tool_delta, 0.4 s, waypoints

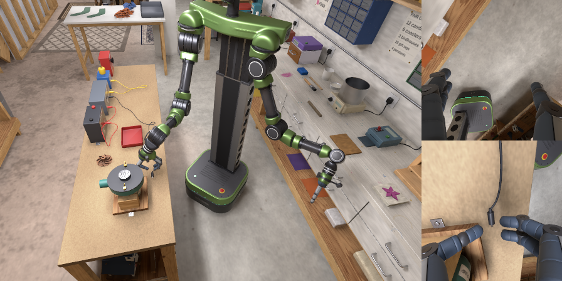R -276 1084 851, 7 100 -5, 98 -6 21, 24, tips 0 -21 129, 12 20 131, -12 20 131. L 647 1123 754, 1 100 -9, -66 -7 -75, 126, tips 0 75 145, 12 -74 147, -12 -74 147. Base. Camera 1972, 3 70 71, 100 -5 0

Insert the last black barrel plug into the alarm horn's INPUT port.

R504499553501499501500t500500501i500500500m500500500 L500500500 B500500500
